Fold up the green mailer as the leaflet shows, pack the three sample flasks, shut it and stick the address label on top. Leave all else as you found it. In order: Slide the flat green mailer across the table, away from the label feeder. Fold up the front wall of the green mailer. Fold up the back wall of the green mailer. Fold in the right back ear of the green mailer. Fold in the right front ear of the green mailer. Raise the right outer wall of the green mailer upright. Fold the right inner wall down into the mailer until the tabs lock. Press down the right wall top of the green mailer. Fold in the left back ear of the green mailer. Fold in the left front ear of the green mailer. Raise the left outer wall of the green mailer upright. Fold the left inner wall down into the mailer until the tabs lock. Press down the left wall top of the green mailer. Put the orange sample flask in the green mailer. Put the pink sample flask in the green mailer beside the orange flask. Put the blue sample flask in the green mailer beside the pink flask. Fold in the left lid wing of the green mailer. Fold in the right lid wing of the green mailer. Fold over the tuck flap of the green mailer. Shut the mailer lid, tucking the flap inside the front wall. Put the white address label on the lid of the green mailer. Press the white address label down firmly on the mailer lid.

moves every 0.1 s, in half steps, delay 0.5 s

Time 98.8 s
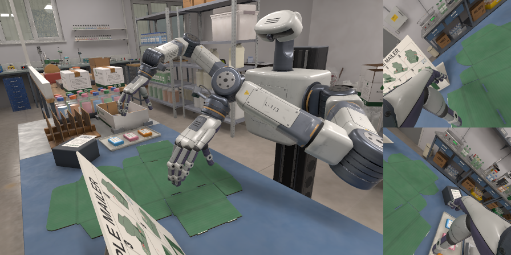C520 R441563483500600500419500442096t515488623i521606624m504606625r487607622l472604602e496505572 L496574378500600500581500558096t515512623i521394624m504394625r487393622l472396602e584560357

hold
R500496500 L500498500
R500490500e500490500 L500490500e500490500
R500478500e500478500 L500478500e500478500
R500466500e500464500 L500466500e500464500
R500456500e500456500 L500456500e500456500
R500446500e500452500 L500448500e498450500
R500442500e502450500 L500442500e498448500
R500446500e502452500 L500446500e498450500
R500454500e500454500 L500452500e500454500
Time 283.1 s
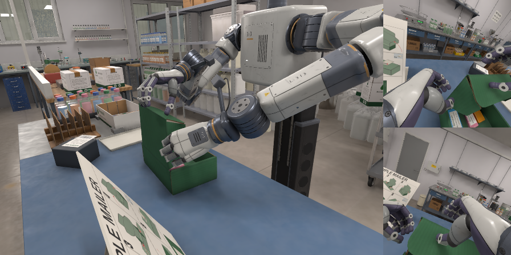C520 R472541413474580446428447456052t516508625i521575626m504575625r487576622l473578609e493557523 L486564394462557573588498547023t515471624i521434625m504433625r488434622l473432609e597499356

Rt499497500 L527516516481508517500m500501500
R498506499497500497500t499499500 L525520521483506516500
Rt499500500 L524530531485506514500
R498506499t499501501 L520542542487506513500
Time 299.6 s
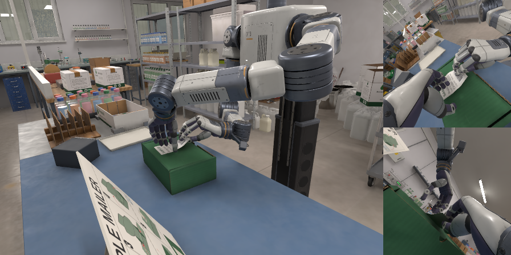C520 R488579441410543492460412475000t515540624i521551625m504551625r488547621l473549609e541583535 L479578426510599504538499408047t515484624i521422625m504422626r488422622l472420609e556517369

R495488497t500499500i500502500m500501500r500501500l500501500 L501528496i499499501m499497501
R495488497t500498500i500504501m500504500r500503500l500504500 Li499498501
Rt499497499i500506500m500506500r499507501l499505500 Lm499496502
Rt498496499i500508500m500509500r500509500l499515501
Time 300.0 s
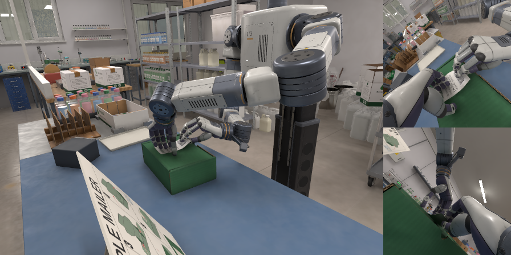C520 R489580441410543492460412475000t515539624i521551625m504551625r488547622l473549609e541583535 L478582428509600505538501408046t515484624i522423625m504424624r488422622l472420609e554519371

Rt498496499l500507500 Li499497500m499495502
Ri500504501r500507499l500505499
R498496499t498496500i500504501m500504501r500508500l500505499 Lm499495503
R498492499t498497499 Lt500499501m499494503
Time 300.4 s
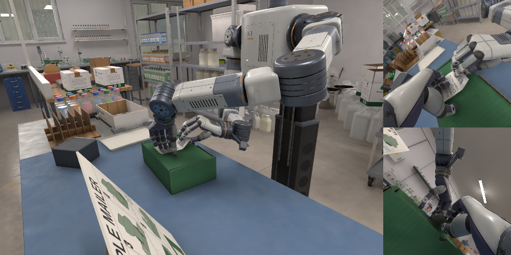C520 R488579441410543492460412475003t517535625i521553625m504553625r488549622l473552609e541583535 L478582428508600505538501408046t515485624i521424625m504424624r488422622l472420609e553520372

R498486499t498495499i500505500m500505500r500506500l500507500 Li500497501
R500486502t497496499
R505486503t497497499i500504500m500503500r500503500l500503500 Lt500499500m498493503
R509488504m500502500r500502500
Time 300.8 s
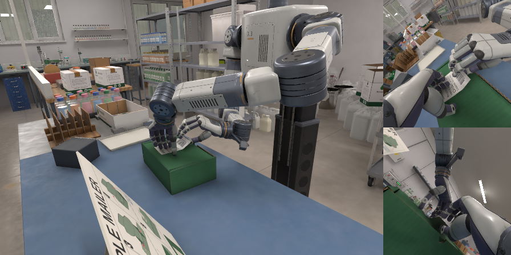C520 R488579441410543492460412475017t516529624i521560625m504561625r487559621l472561609e541583535 L478582428508600504538501408046t515485624i521423625m504424624r488422622l472420609e553520372

R511488504l500501500 Lm498494503
R509490504t497502500
R512488505t497504499 Li500499500
R514488507 Lt498498500
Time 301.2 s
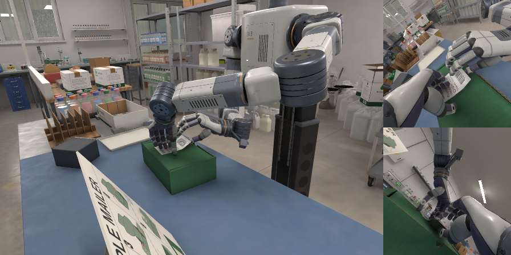C520 R488577441410543492460412475029t517521624i521565625m504566625r487566621l472569609e541583535 L478582428508600505538501408046t516484625i521423626m504423625r488422622l472420609e554520372

R516488506t496505499 Li500500499m499495503
R520488507t495506499 Li500501500
R518490508t499504500 Lt498497499
R512494507t502502501 L503530495t498497499i500501500
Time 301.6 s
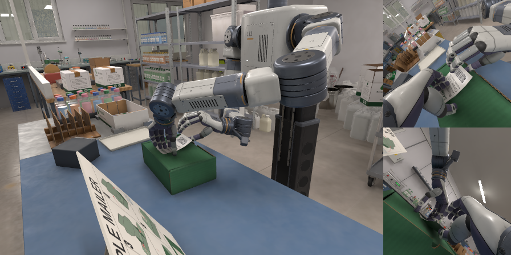C520 R490575442410543492460412475032t516520624i521567626m504567625r487568621l472570609e542583536 L478582428508600506538502408049t516485625i521421626m504422625r488422622l472420609e554520371

R512496507 Lm500495503
R514496509
R512496507 Lm500494503
R505498503
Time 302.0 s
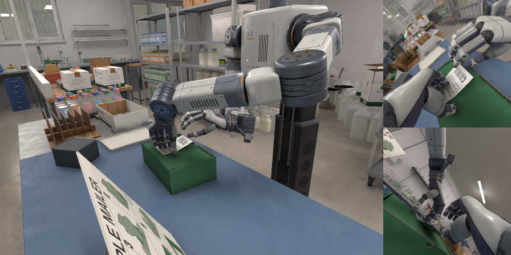C520 R493573444410543491460412476027t513525624i521567626m504567625r487568621l472570609e543583537 L478582428507600505539502408048t515485625i521421625m503422625r488422622l472420609e554520371

Lt499499500
R496502499
Lt499500500
R493502504 L505528495
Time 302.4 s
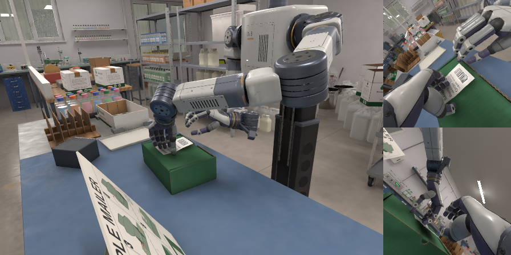C520 R497571446410543491460412475026t515526625i521567626m504567625r487568621l472570609e545583539 L478582428507600506539503408046t515483624i521422625m504422625r488422622l472420609e554520371

R486496534 L505520495
R473488568t500495500i500505500m500505500r500505500l500505500e479498569 L505510495
R457482595 L505496497
R442480600l500504500 L509486502t501501501
R431480597 L526476514
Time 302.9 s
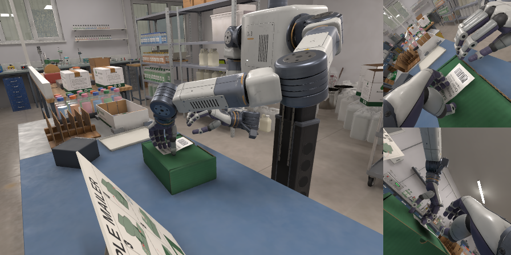C520 R497571446410543492460412475026t515526625i521567626m504567625r487568621l472570609e546583539 L478582428507600505539502408046t515483624i521422625m504422625r488422622l472420609e554520371

R425480590 L545472524t501501500m500502499
R427482581e454468583 L556484530m500505498
R431484574e456466576 L554504528
R442488559e465468562 L536522520m500503499
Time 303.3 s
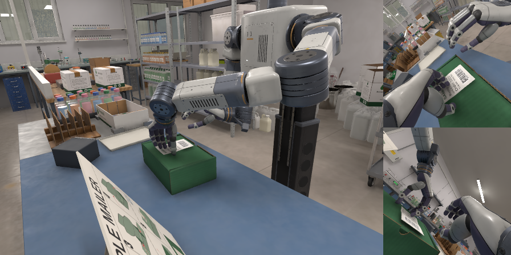C520 R491568460410543492460412475034t514522625i521572626m504572625r487572621l473574609e543583550 L478581428508600505539501408048t514483624i521422625m503418627r488422622l472420609e554519371

R454492548e476474547 L517532510
R472494529 L505532503
L502528501
L502518500
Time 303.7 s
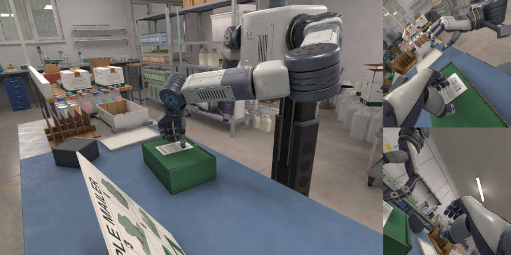C520 R477565477410543491460412475036t514522625i521572626m504572625r487573621l473575609e535578569 L487577432509600504538500408048t515484624i521422625m504420626r488422622l472420609e558517368

hold
hold
Lm501498501
Lm501497502
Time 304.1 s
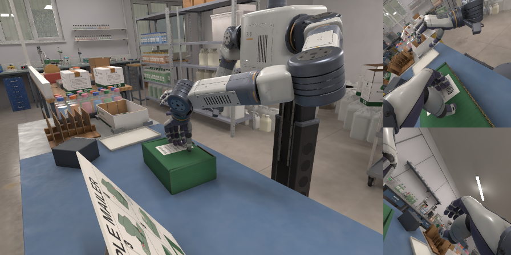C520 R470563485410543491460412475036t514522625i521572626m504572625r487573621l473575609e530573579 L490582435509599504538500408047t515484624i521422625m504423625r488422622l472420609e560519367

hold
hold
R497502497 Lm500496503
hold
Lt499500501
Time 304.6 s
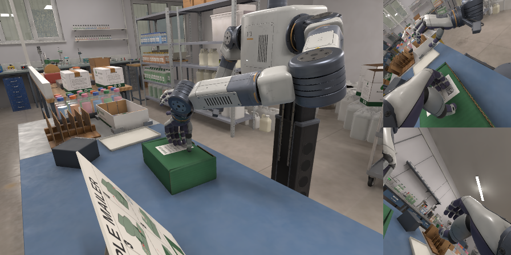C520 R470563485410543492460412475036t514522625i521572626m504572625r487573621l473575609e530573579 L490582435508600504539501408046t515484624i521422625m504424624r488422622l472420609e560519367

hold
Lm500495503
hold
L503510497t500501500
L503496497m500494502
L505474486t500501499m500494502
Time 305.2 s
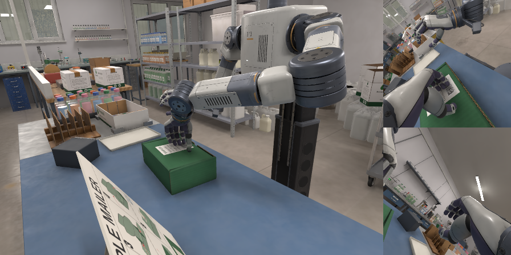C520 R470563485410543492460412475036t514522625i521572626m504572625r487573621l473575609e530573578 L490582435508600505539501408046t515484625i521422625m504424625r488422622l472420609e560519367

L508450471
L513438443m500502499e535460475
L523450414m500504498
L527462391
L529470382
L528470384m500501500
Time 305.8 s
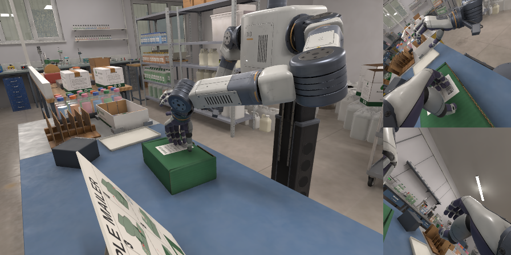C520 R469563485410543492460412475036t514522625i521572626m504572625r487573621l473575609e530573578 L491581434509599504538500408049t515484625i521422625m504419627r488422622l472420609e561518367

L527474397
L522476412
L519482426
L512488448
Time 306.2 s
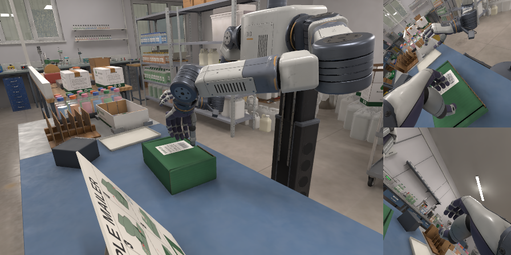C520 R469563485410543492460412475036t514522625i521572626m504572625r487573621l473575609e529573579 L494571419509600504538500408048t515485624i521422625m504421625r488422622l472420609e570512362

L506494474
L501498494
hold
hold
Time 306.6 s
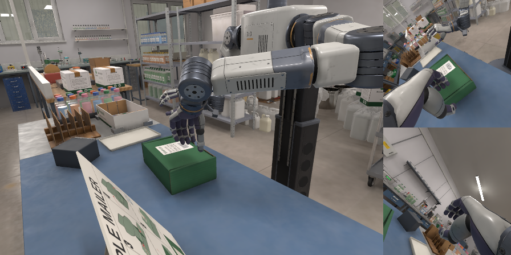C520 R469563485410543492460412475036t514522625i521572626m504572625r487573621l473575609e530573579 L500565399509599504539500408048t515485624i521422625m504422625r488422622l472420609e580509358

hold
hold
hold
hold
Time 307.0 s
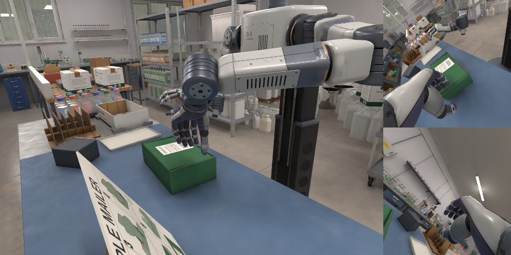C520 R469563485410543492460412475036t514522625i521572626m504572625r487573621l473575609e530573579 L501563392509599504538500408048t515485624i521422625m504422625r488422622l472420609e583508358

hold
hold
hold
hold
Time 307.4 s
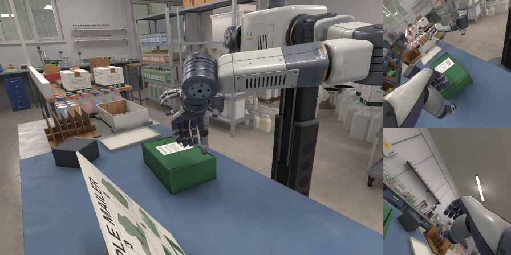C520 R469563485410543492460412475036t514522625i521572626m504572625r487573621l473575609e530573579 L501563392509599504538500408048t515485624i521422625m504422625r488422622l472420609e583508358

hold
hold
hold
hold
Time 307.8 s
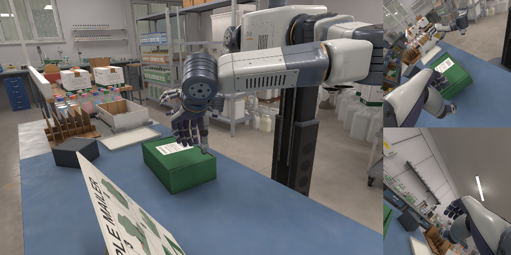C520 R469563485410543492460412475036t514522625i521572626m504572625r487573621l473575609e530573579 L501563392509599504538500408048t515485624i521422625m504422625r488422622l472420609e583508358

done
